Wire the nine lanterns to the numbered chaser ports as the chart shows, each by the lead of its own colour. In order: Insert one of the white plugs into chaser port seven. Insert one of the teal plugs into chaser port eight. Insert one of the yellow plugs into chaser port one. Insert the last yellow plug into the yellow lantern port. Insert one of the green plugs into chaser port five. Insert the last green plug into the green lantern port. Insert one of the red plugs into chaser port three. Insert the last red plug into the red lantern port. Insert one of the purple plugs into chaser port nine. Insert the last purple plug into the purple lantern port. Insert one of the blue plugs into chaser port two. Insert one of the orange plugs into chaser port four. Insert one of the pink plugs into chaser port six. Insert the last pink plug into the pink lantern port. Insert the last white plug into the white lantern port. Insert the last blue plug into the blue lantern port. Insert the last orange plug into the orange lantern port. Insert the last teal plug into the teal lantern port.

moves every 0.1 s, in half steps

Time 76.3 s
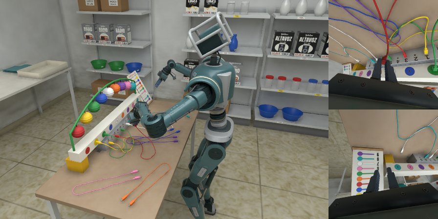C528 R480677688443582496507500400022e579666690 L452695564472582550413500451011e490636465

L439478389500456500500
L438488386500456500500
L438496387500458500500
L437500384500458500500
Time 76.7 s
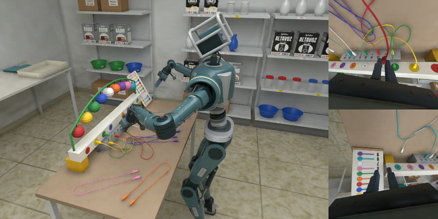C528 R480677688443582496507500400022e579666690 L439690541458582539432500427011e500632455

L438500386500460500500
L438500386500462500500
L438502386500466500500
L435506397500472500500
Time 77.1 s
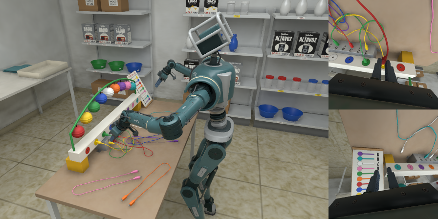C528 R480677688443582496507500400022e579666690 L424691514448582524458500409011e506629451

L431510409500476500500e491498505
L429522443498484501500e474504517
L432528478499492503500
L446532501
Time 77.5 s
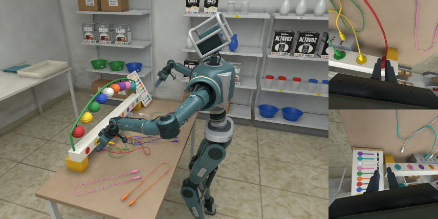C528 R480677688443582496507500400022e579666690 L411694501446582518469500405011e501630454

L457528510
L473518509500500500500
L485510507
L493504504
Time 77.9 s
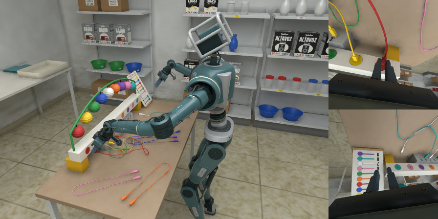C528 R480677688443582496507500400022e579666690 L403699502445582517470500405011e496633458

hold
hold
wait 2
L490504501
L480508504500502500500
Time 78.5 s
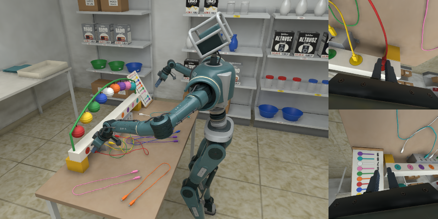C528 R480677688443582496507500400022e579666690 L402699502445582517470500405011e495634459

L477506507
L482502508
L483498506
L483498506
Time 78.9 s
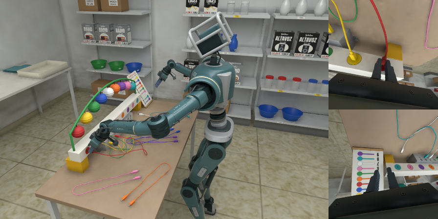C528 R480677688443582496507500400022e579666690 L398700503446582517469500405011e492635462

L477500507
L475500508
L479500507
hold
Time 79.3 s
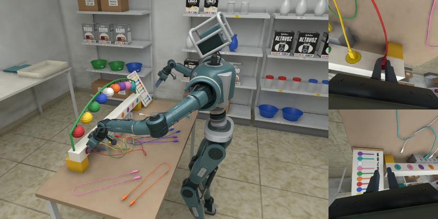C528 R480677688443582496507500400022e579666690 L396700504447583517469500405011e490636464

L490502503
L500502500
hold
L501500502
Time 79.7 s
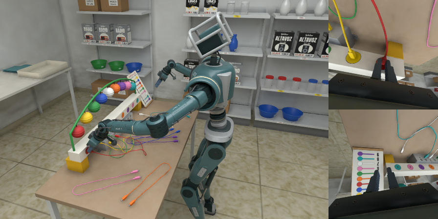C528 R480677688443582496507500400022e579666690 L396700504446582518469500405011e491635463

hold
hold
L501500502500500500515
L501500502500500500511
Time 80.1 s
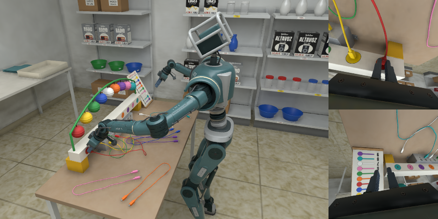C528 R480677688443582496507500400022e579666690 L396700504446582517469500405014e491635463

hold
hold
L501500497
L509488495
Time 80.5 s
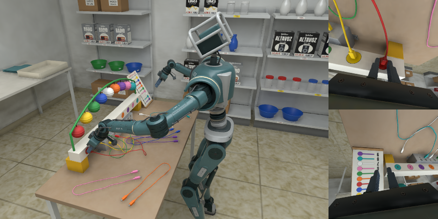C528 R480677688443582496507500400022e579666690 L396700504446582517469500405022e491635463

L521474493
L539456492500504500500
L557446494500510500500
L576452507500524500500
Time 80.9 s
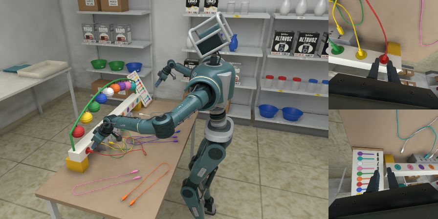C528 R480677688443582496507500400022e579666690 L406690503446582520465500407022e498631457

L590470524500538500500
L595494541500550500500
L599510552500560500500
L596520555499564498500
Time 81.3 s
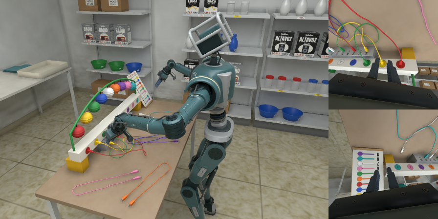C528 R480677688443582496507500400022e579666690 L426689511457582538433499426022e508627449

L594522556501568497500
L591522555502570499500
L591522555500570500500
L591522553500572500500
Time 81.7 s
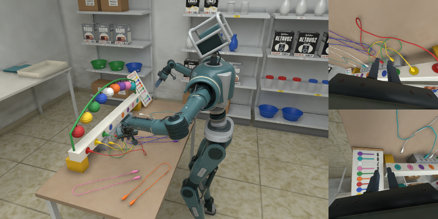C528 R480677688443582496507500400022e579666690 L445694523480582554406499467022e511627447

L588520551500570500500
L587520550500572500500
L587520548500572500500e470512518
L586520546499572498500
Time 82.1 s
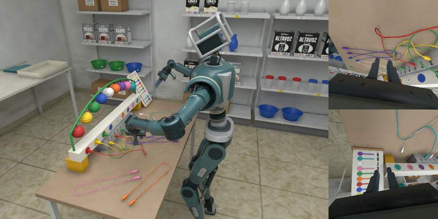C528 R480677688443582496507500400022e579666690 L464698533510582556402500518022e508629450

L584520546500570500500
L586522546500570500500
L586520546500570500500
L589520547498570501500
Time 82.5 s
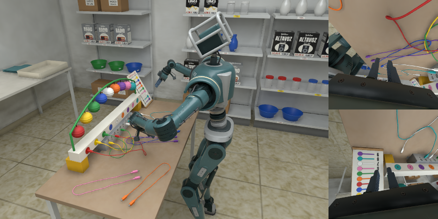C528 R480677688443582496507500400022e579666690 L482702543537582544423499564022e500634456

L591520546498568501500
L591522548499564498500
L591522548499562498500e446534568
L591522548500558500500
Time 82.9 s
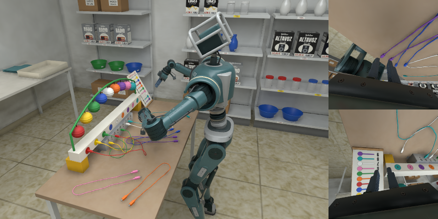C528 R480677688443582496507500400022e579666690 L501707553553582522461500592022e489642468

L587520548500552500500
L576518541500538500500
L561514533500526500500
L538510521500514500500
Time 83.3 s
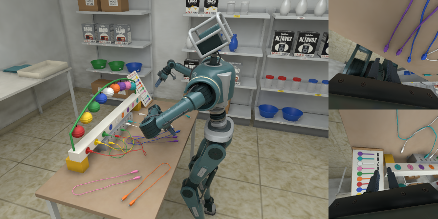C528 R480677688443582496507500400022e579666690 L515710560557582509485500599022e482649482

L521506512
L508502506
hold
hold
hold
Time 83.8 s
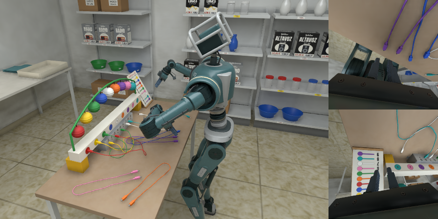C528 R480677688443582496507500400022e579666690 L518711562557582507487500599022e481651485

L500520500500502500500
L502542499500504500500
L503556501500504500500
L503558501500504500500
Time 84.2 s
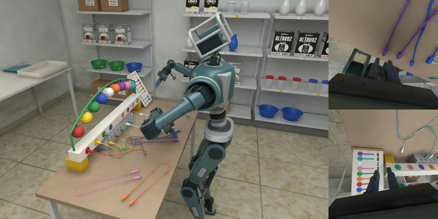C528 R480677688443582496507500400022e579666690 L518718562557582506489500599022e482654486

L500544500
L500526500501502502478
L500510500
L500504500500500500500
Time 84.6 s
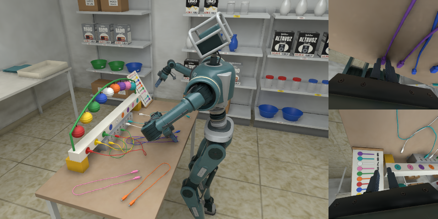C528 R480677688443582496507500400022e579666690 L518724562557582505491500600012e483657488

hold
L500498500
L498488501
L493474504500496500500
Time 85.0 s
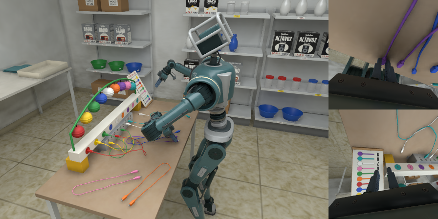C528 R480677688443582496507500400022e579666690 L518724562557582505491500600011e483657487

L486456515500484500500e491476492
L476444524500472500500
L464446537500454500500
L454460546500440500500
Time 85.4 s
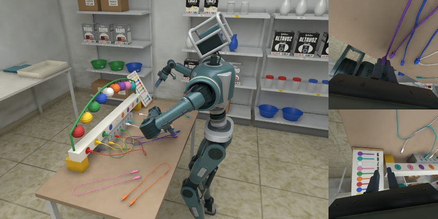C528 R480677688443582496507500400022e579666690 L513713567555582517471500596011e481652485

L448476553502432499500
L444486554502428499500
L443494552502426499500
L445496549500424500500e504500494
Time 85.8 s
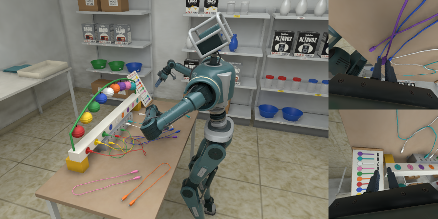C528 R480677688443582496507500400022e579666690 L502710578540582542428500569011e483651482

L448496548500424500500
L448494548501426502500
L448496546501424502500
L447496544502422499500
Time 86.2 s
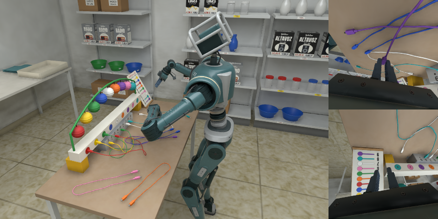C528 R480677688443582496507500400022e579665690 L491709588512582556402500521011e483654483

L449496544502422499500
L448496542500424500500
L446496542500424500500
L445496543500422500500
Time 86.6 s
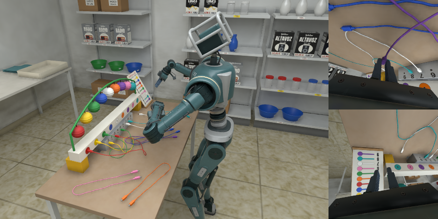C528 R480677688443582496507500400022e579665690 L480708597481582554406500467011e485663493

L445496545500422500500
L445496545500424500500
L443498546500426500500
L439500547498430501500e507514611
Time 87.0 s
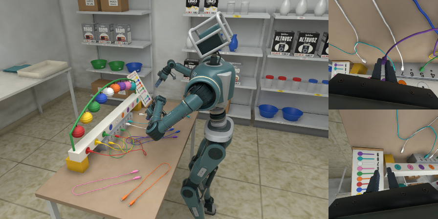C528 R480677688443582496507500400022e579665690 L468707607456582537437501423011e487672513

L437506546498438501500e505502606
L433512545500450500500e505494593
L436522535500470500500
L440526528500486500500
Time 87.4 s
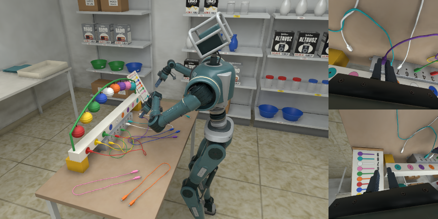C528 R480677688443582496507500400022e579666690 L454710616446582518468500405011e488672532

L451528518
L463524514
L475516508
L487510504
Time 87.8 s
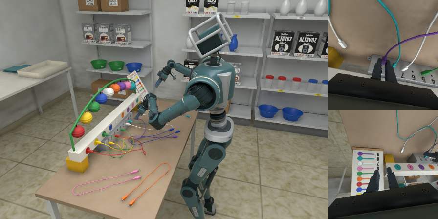C528 R480677688443582496507500400022e579666690 L445715619445582517470500405011e488670536

hold
hold
L500500500
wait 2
L496500501
